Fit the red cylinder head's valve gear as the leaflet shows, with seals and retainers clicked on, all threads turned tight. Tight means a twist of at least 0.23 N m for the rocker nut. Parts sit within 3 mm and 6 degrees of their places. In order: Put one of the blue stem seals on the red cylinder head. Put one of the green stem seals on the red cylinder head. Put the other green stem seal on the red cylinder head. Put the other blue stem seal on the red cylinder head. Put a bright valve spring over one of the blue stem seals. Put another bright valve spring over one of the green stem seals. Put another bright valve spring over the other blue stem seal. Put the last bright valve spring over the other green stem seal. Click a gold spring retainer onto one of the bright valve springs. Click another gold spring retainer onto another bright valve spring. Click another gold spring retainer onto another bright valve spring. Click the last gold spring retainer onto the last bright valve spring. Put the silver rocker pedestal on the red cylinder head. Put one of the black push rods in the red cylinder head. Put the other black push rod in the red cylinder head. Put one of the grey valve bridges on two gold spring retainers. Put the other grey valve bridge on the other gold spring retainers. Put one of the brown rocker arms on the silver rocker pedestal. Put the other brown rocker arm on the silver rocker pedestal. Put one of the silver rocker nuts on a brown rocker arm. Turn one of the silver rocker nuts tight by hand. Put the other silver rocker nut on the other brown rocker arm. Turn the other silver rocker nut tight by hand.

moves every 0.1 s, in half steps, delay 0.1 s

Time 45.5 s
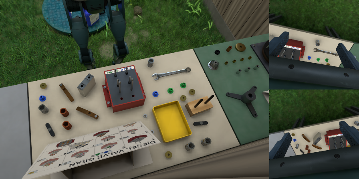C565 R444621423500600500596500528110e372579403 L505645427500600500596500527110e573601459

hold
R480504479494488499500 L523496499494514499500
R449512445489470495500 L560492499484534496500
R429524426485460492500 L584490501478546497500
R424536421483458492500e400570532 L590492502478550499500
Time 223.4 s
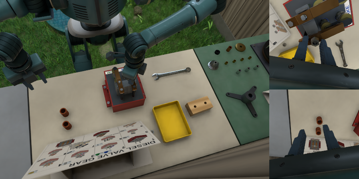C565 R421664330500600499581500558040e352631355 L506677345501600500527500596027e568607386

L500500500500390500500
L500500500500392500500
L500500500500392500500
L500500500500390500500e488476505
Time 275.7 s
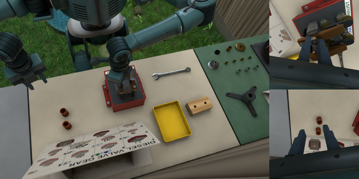C565 R421664330500600499581500558040e352630355 L493678342501600500549500587016e559613376

L496502501500608500500e502510499
L498502501502606501500
L498502501502608501500
L498502501500608500500
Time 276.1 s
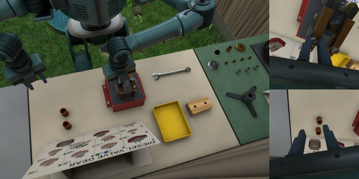C565 R421664330500600499581500558040e352630355 L493678341500600500593500536016e560615376

L499502502500608500500
L499502502500606500500e502510499
L501502502500600500500
L501502502501564498500
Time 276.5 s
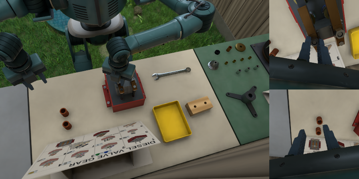C565 R421664330500600499581500558040e352630355 L493678342500600499591500459016e560619376

L502502501501524498500
hold
hold
L504502501500498500511
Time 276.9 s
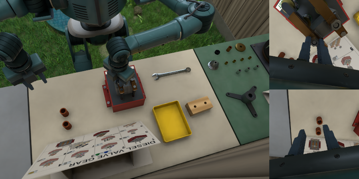C565 R421664330500600499581500558040e352630355 L492678342500600499576500435016e560620375

hold
hold
hold
L498500499501494498500
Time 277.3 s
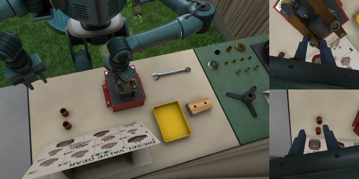C565 R421664330500600499581500558040e352630355 L493678342500600499576500435027e561620376

L498500499500462500500
L500500500500426500500
L500500500500408500500e498488501
L500500500500406500500
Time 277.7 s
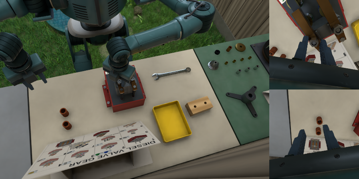C565 R421664330500600499581500558040e352630355 L493678342500600500591500458027e560619376

L500500500500406500500
L500500500499404502500
L500500500499404502500e497484503
L500500500500404500500
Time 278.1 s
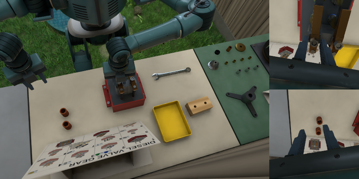C565 R421664330500600499581500558040e352630355 L493678342500600500594500535027e560616376

L500500500500406500500
L500500500500406500500
L496500499499406502500
L492500498499412502500e494486500
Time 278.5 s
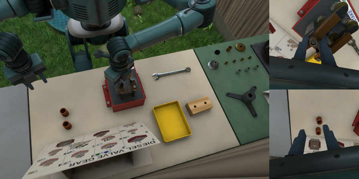C565 R421664330500600499581500558040e352630355 L494678342501600500557499582028e560614377

L496500499500442500481e496488501
hold
hold
hold
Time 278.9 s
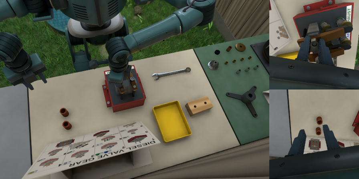C565 R421664330500600499581500558040e352630355 L493678342501600500518499598017e559612377

hold
hold
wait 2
L501500498499538502500
L501500498499576502500
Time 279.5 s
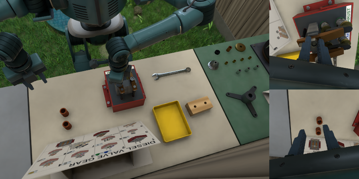C565 R421664330500600499581500558040e352630355 L493678342501600500521500598016e559612377

L501500498500592500500
L501500496500594500500e502510499
L501500496500594500500
L501500496500594500500
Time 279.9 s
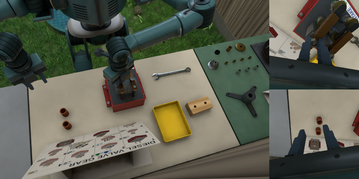C565 R421664330500600499581500558040e352630355 L493678342500600500576500565016e559614376

L501502496500596500500
L501502496500596500500e502508499
L501502496500594500500
L501502496500588500500
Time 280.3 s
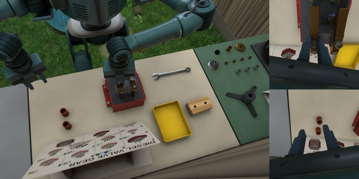C565 R421664330500600499581500558040e352630355 L493678342500600500600500494016e560617376

L501502496500558500500
hold
L499502496498508499500
hold
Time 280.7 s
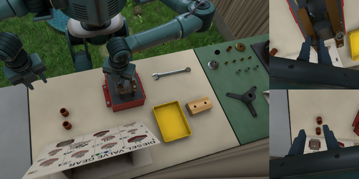C565 R421664330500600499581500558040e352630355 L493678342500600500596500471016e560618376

hold
L501502498498504499510
hold
hold
hold
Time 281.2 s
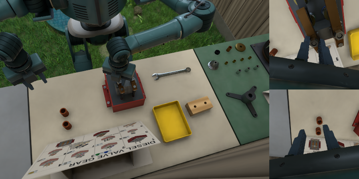C565 R421664330500600499581500558040e352630355 L493678342500600500595500470025e560618376

L502496501500502500500
L511462505500500500500
L526428512500496500500
L553428524500492500500
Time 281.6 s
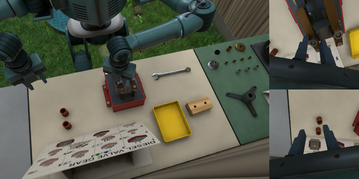C565 R421664330500600499581500558040e352630355 L494675342500600500595500469026e561617377

L579450536500492500514
L596470543500492500500e574490574
L598480544502490501500e572498580
L597486546502490501500e567508583
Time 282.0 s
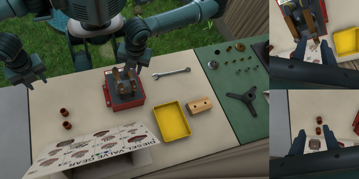C565 R421664330500600499581500558040e352630355 L509663349500600499597500474036e573613388

L598492544500492500500e564514588
L600500544500492500500e556518592
L600504544502490499500
L600510544502490499500
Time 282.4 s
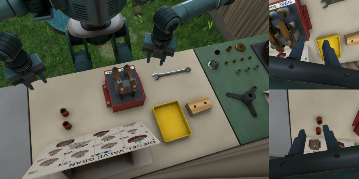C565 R421664330500600499581500558040e352630355 L530662358499600499598501481040e587615407

L598514544500490500500
L598518544500490500500
L590518541501488498500
L557512525
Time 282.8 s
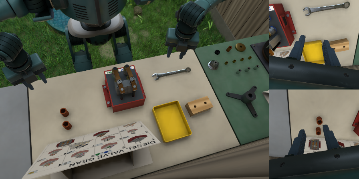C565 R421664330500600499581500558040e352630355 L553665368499600499599501489040e596624432

hold
hold
L498500499
hold
